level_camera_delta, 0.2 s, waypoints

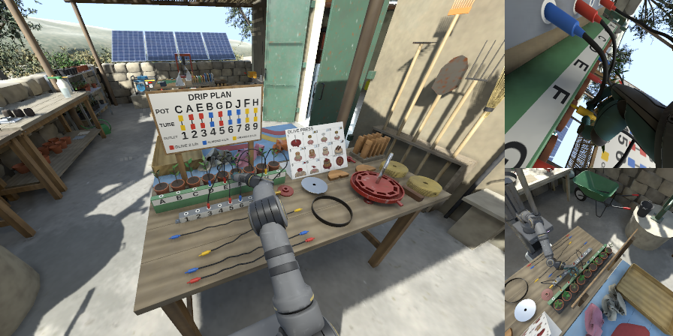R -71 549 751, -11 27 96, -99 -9 -9, 2, tips 14 28 90, 16 48 92, 6 38 52. Base. Head -20 34. Camera 1513, 0 57 82, 100 0 0

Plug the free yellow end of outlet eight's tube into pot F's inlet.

R500507500500500500498t501507497i500492496m500500500 B500500500
